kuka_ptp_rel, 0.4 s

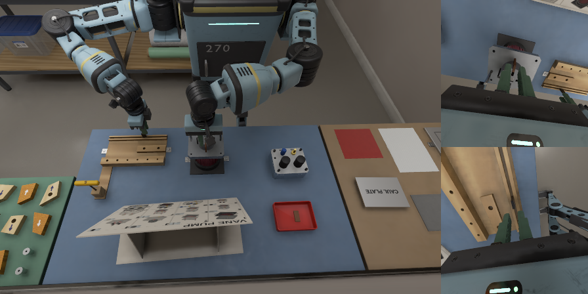R joints 106 80 -110 130 75 -73 -37, 326 -363 896, 0 0 -100, -100 2 0, 15. L joints 111 -8 -94 66 -85 88 -107, 474 -111 1012, 0 1 -100, -2 -100 -1, 15. Torso joints 473. Base. Camera 880 -94 1643, -52 5 -85, 6 100 2

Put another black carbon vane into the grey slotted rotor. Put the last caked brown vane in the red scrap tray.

R: PTP_REL {A1 -0.23, A2 0.00, A3 -0.07, A4 0.03, A5 -0.24, A6 0.17, A7 0.10}
L: PTP_REL {A1 -0.16, A2 -0.22, A3 -0.14, A4 -0.36, A5 -0.12, A6 -0.08, A7 -0.28}
